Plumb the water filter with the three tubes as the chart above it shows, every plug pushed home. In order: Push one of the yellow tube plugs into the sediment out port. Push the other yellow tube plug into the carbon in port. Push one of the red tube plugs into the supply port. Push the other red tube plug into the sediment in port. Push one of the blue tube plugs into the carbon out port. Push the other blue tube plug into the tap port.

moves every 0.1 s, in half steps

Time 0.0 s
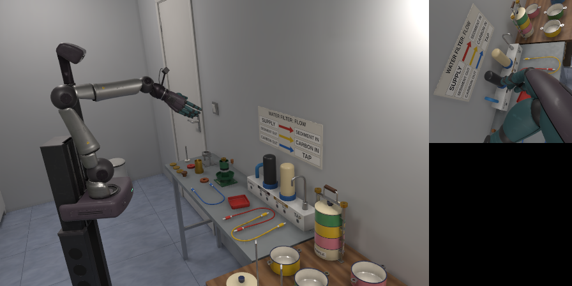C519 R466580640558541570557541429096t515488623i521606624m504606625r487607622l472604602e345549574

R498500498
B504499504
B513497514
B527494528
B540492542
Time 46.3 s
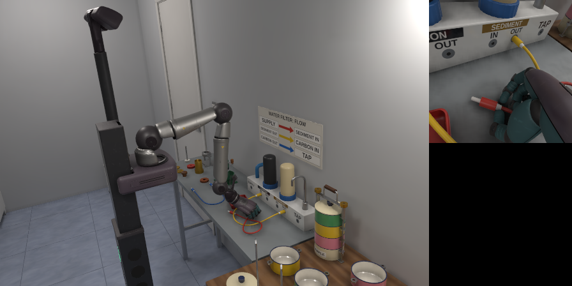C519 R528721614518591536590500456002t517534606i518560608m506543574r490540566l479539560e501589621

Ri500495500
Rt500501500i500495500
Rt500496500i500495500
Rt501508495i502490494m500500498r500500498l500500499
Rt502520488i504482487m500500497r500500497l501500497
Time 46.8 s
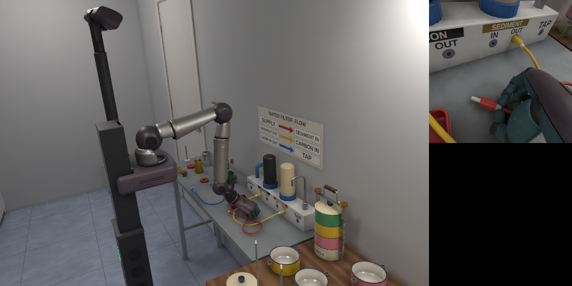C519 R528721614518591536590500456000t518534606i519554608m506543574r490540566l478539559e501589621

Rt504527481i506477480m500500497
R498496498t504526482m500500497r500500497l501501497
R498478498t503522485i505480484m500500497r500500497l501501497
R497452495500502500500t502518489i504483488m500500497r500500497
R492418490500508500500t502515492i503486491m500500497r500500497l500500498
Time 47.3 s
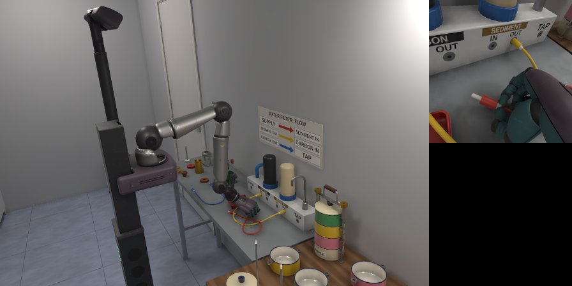C519 R528718614518591536590500456000t518537606i519554608m506543569r490540561l479540555e500586621

R485392483500516500500t502513493i503487492m500500497r500500497l500500498
R479372474500524500500i503487492m500500497l500500498
R473360468500530500500t502515492i503486491m500500497r500501497l500501498
R470354468500534500500t502517490i504483489m500500497
R463352470500536500500t502520487i504481486m500501498e393352508
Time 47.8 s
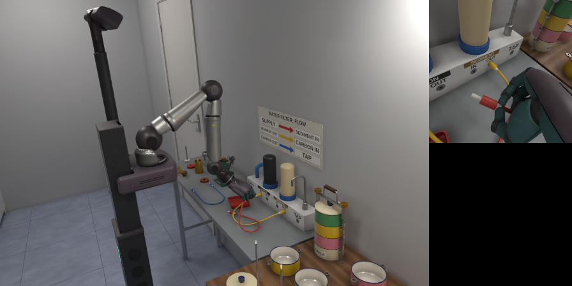C519 R524691609524591533581500441000t518537606i519554608m506543564r491541557l479541552e489559620

R453356479500540500500t503522485i505479484r499501499l500501499e366358521
R443364489500544500500t504525483i506477482m500501499e343372533
R435398512500544502500t504526480i506476479r499502499e346408550
R431432532500542502500e360444563
R434462546500540502500t504526480e381474567
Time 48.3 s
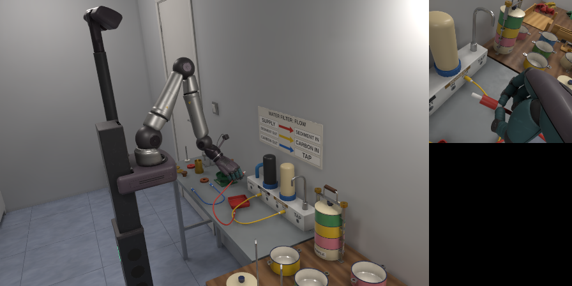C519 R513666608532592524560500420000t518537606i519553608m506545563r490543556l478542551e460535627

R452506568500534500500e424512579
R475552587500526500500
R499592600500516500500t504525481i506476480
R517610601500510500500t503522485i505479484m500501499r500501499
R524616598t502518489i504482488l500501499
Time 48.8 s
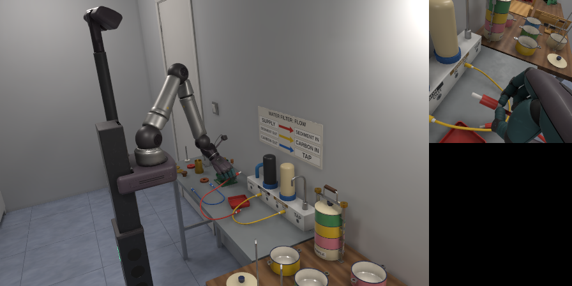C519 R509676625536592517544499410000t518538606i519553608m506545562r490543556l478542551e454545646

R529614595t503521486i505480485
R526608599500500502500t503523483i505478482
R524602606499498504500t504526481i506476480m500500501l500499501
R519592614499500506500t504527480i506475479r500500501
R516584617499500506500
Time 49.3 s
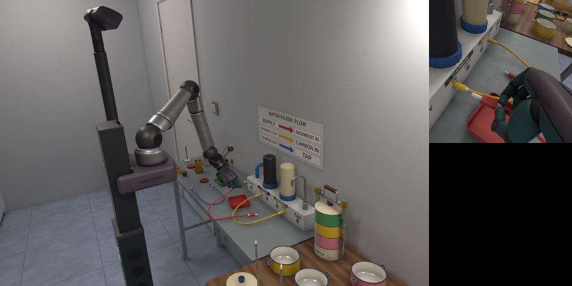C519 R515699648535592516544499410000t518538606i519554608m506546562r490544555l478542550e463568657

R517574601499500506500e527582519
R520566577
R519554548
R517540526
R513524509t504526480
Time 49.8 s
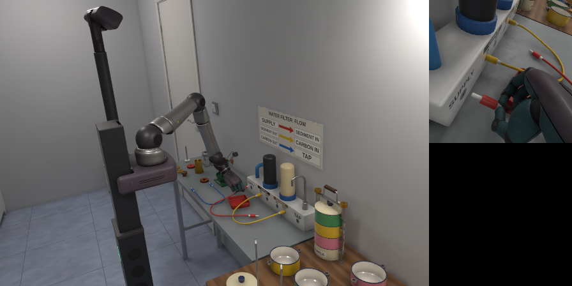C519 R519713664532593515543500410000t518538606i519554608m506546562r490543556l478542551e468583660

Rt503523483i505477482
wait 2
R498498498
hold
R498498498500500502500
R500498498497502507500
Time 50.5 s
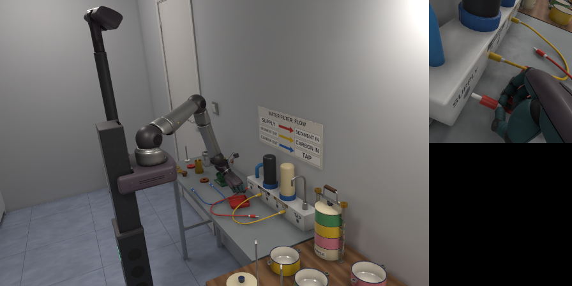C519 R520715664532593516544500410000t518538606i519554608m506546562r490543556l478542551e469584660

R502496498493504513500
R504496501493506515500
R504496501493506515500
R502496500495504513500
R504496499496502511500
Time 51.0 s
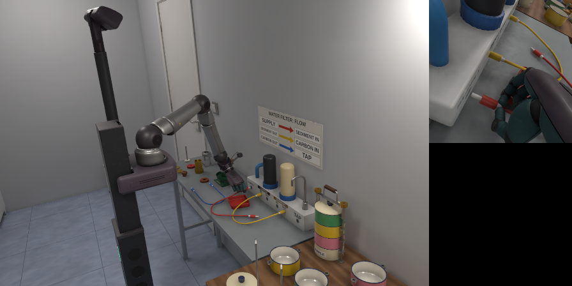C519 R520714664523597510540500409000t518538606i519554608m506546562r490543556l478542551e475584655

R507498503
R513498505
R513498505
R513496505
R512496502
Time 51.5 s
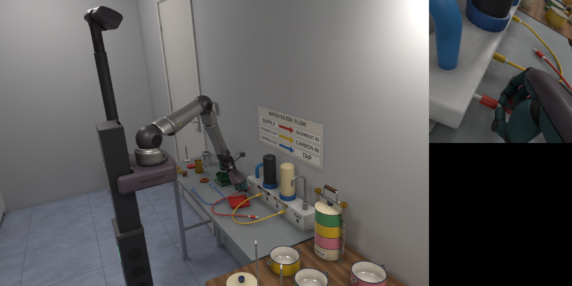C519 R522714665520597509540500408000t518538606i519554608m506546562r490543556l478542551e477585653

R511496504t504526481i506476480
Rt504527479i506475478
hold
R508496502t505526480
hold
hold
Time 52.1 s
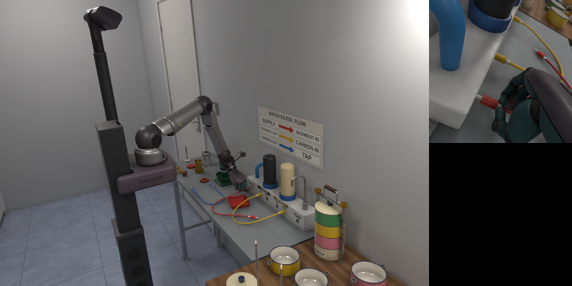C519 R523714666520598509540500408000t517538606i519554608m506546562r490543556l478542551e477585653

R513496505
R519496510
R522496510
R524494513
R528494515
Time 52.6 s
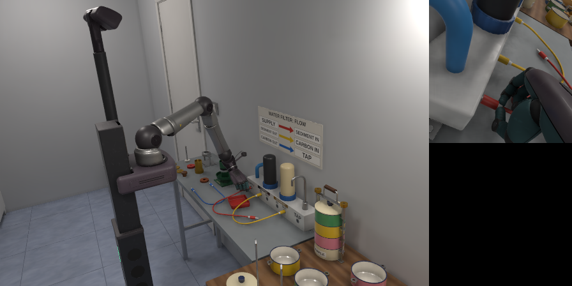C519 R524714666520598509540500408000t517538606i519554608m506546562r490543556l478542551e478586653

R531494518
R532494516
hold
hold
hold
R509496504500500500500t505523483i506477482m500499501r500499501l501500501
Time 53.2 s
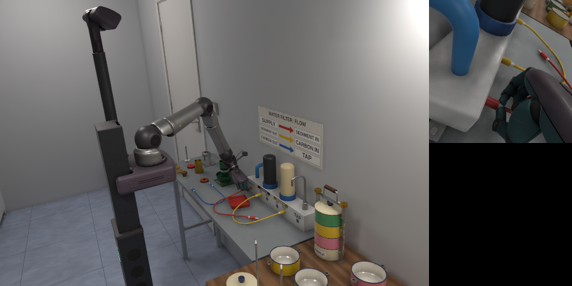C519 R525714667520598509540500408000t516538606i519554608m506546563r490543556l478542551e479587652

R498498498t503512492i503489491m500501503r500498504
R496498497t502497499i500505498m500497507r500498507l501498504
R495496495t501491502i499510500m500498510r500498508l501498507
R489480492t501489503i499511500e491480502
R482460486t501490502i499508501r500499503e486458499
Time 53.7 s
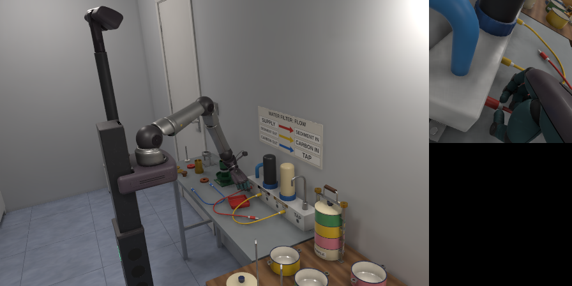C519 R525713667520598509540500408007t518531607i518563608m506543572r490540565l479539558e478586653

R474442479500502500500t500497499i499502500m500501502l500500502
R471436468500506498500t500501499i500499500r500500501
R476448434501518496500
R483468399502530492500
R490490370500540488500
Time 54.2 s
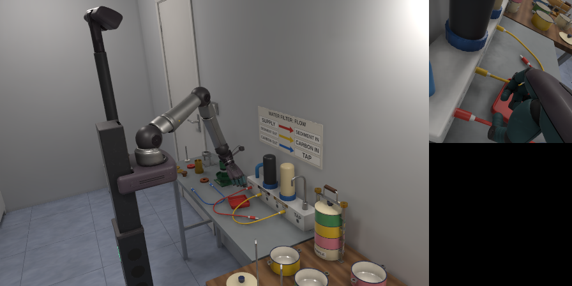C519 R520703657523597507532500405011t518529607i518565608m506544574r490540566l479539559e476573650

R495500356501546486500e514488482
R496506353501548486500e518498483
R498508351501550486500e522502480
R498508353501548486500
R498508359500546488500
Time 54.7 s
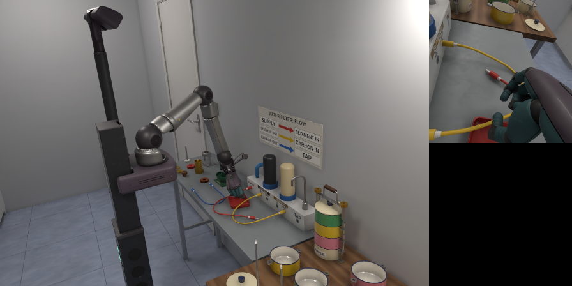C519 R519704626534594498498499400011t518529607i518565608m506544574r490540566l479539560e479572645

R499506378500540490500
R499506400500534492500
R498504426499524494500
R497502451501516494500
R499500473
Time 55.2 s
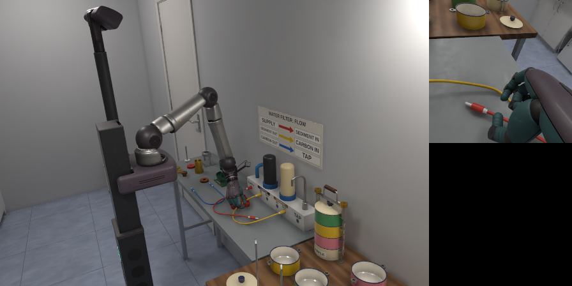C519 R519705606538592490475500403011t518529607i518565608m506544574r490540566l479539560e485573640

hold
hold
hold
R505518495t500501499
R512538492t500504498i501496498m500500499r500500499l500500499e513542505
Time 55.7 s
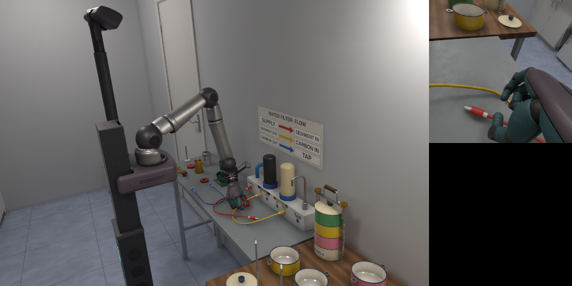C519 R520706605539591489473500404010t518529606i518565608m506544574r490540566l479539559e485574640

R518558489t500502500i500498500m499500500r500501500l501500500e519560506
R520564492500502500500t500506498i501494498m500500499r500500499l500500499e520564504
R516558493t500499501i500501501m500500501r500500501l500500501
R509548494t500504498i500495498m500500499r500500499l500500499
R505534497t500497501i499502501m500500501r500500501l500500501
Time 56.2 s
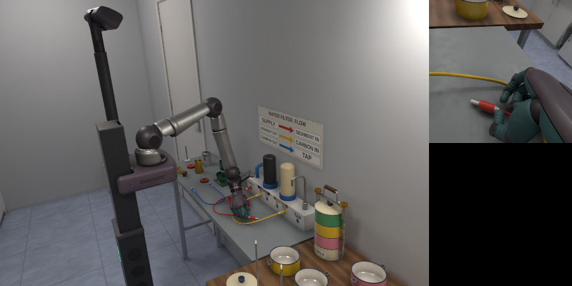C519 R523718603539591489472500404003t518534605i518560606m506544573r490540566l479539559e489586640

R500524498t500498501
R500512498
R498506498
hold
hold
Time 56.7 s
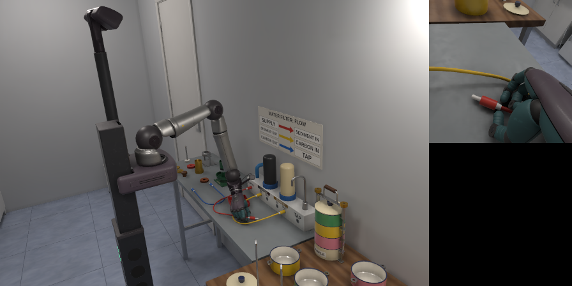C519 R523721603539591489472500404007t518531606i518563607m506544574r490540566l478539560e490589640

hold
hold
hold
Rt500505500i501496501
R500500498
Ri501495500
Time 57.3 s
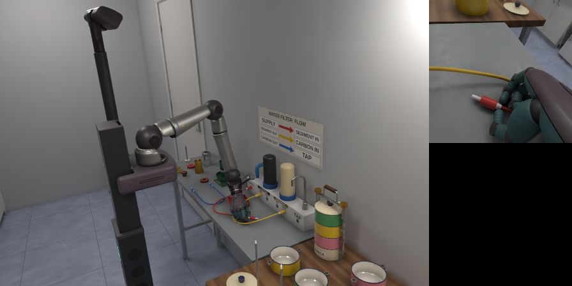C519 R523721603539591489472500404002t518534606i519560608m506544574r490540566l478539560e490589640

Ri500494500
Rt500501500i500495500
Rt500497500i500499500
Rt501509494i502490493m500500498r500500498l501500498
Rt502520487i504481486m500500497r500500497
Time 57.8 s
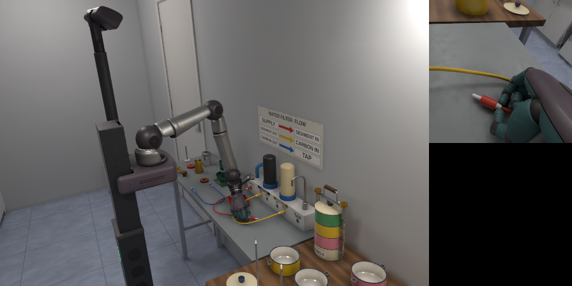C519 R523721603539591489472500404000t518535606i519555608m506544574r490540566l479539560e490589640

Rt504527481i506476480m500500497r500500497l501500497
Rt503525483i505477482m500500497r500500497
Rm500500497r500500497l500500497
Ri505477482m500500497r500500497
Rt504525482m500500497r500500497l500500498
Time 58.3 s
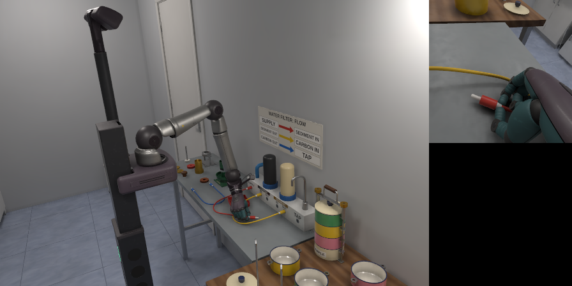C519 R523721603539591489472500404000t518537605i519554607m506544569r490540562l479539556e490589640

Ri506476481m500500497r500500497l500501498
hold
Rm500500497r500501497l500501498
hold
hold
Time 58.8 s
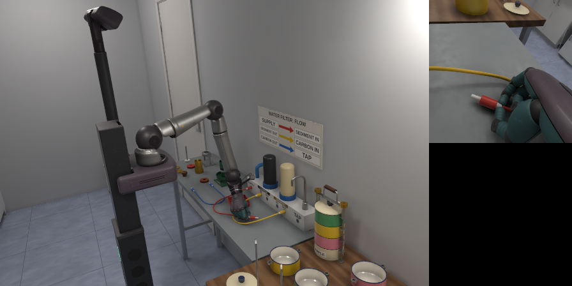C519 R523721603539591489472500404000t518537606i519554607m507544564r490541557l478541552e490589640

R498488498t504526481m500501498r499501499l500501499
R498468498
R500436500500498500500
R500406502r500502499
R503380505500496500500e471388482
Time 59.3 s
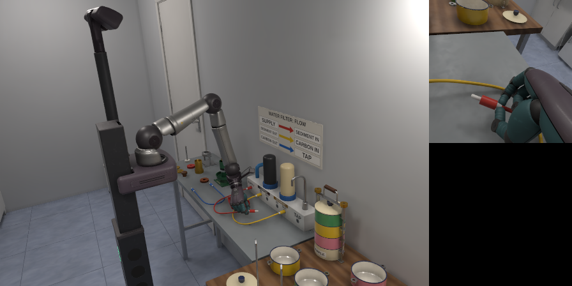C519 R524710604539591489473500404000t518537606i519554607m507545563r490543556l478542551e489581639

R505364505500494500500e462376474
R515374509500480500500e455386479
R528406515500458500500
R546460517500438500500
R560518516500426502500
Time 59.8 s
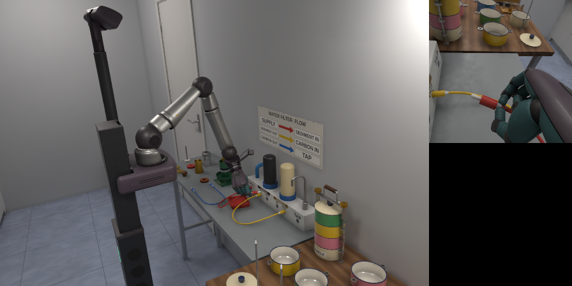C519 R529690607540591500499500400000t518537606i519554607m507545563r490543556l478542551e480560636

R570566507499424504500
R576596496499428506500
R571602491498442508500
R559594491497460507500e529610520
R545576496497476506500e526584505
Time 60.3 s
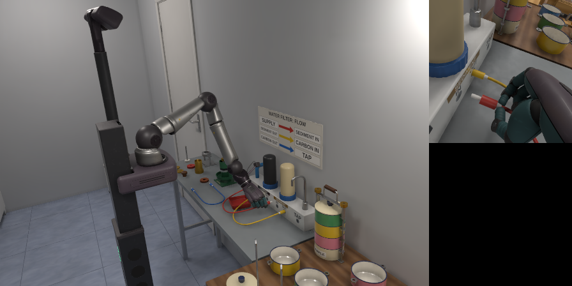C519 R544709607532593515541500409000t518537606i519554607m507545563r490543556l478542551e483580646

R530554502500488502500e518562501
R518532503
R508516502
hold
hold
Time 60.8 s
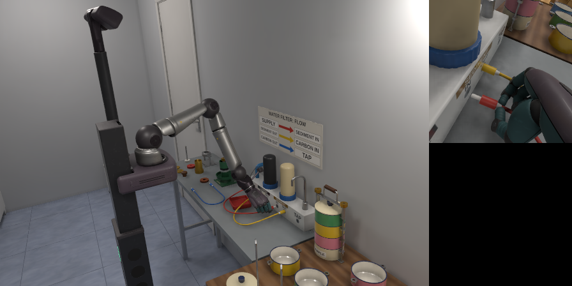C519 R547715608531594516544500410000t518537606i519554607m507545563r490543556l478542551e485588646

hold
hold
R501498496500502500500
R504496499500504500500
R510496502
R515496505
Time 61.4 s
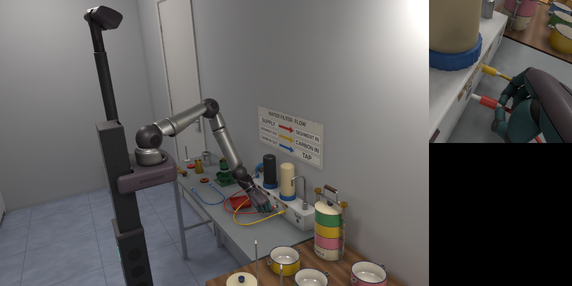C519 R548714608532594515543500410000t518537606i519554607m507545563r490543556l478542551e485588646

R519498508
R519498510
R519498510
R520494512500500500500
R524494515
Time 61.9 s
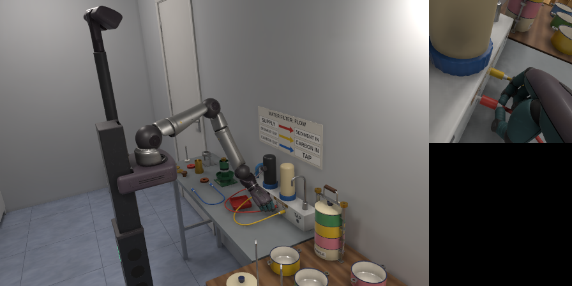C519 R552714610531594515542500409000t518538606i519554607m507545563r490543556l478542551e487588644

R524494513
R527494517
R531492520
R527496517
hold
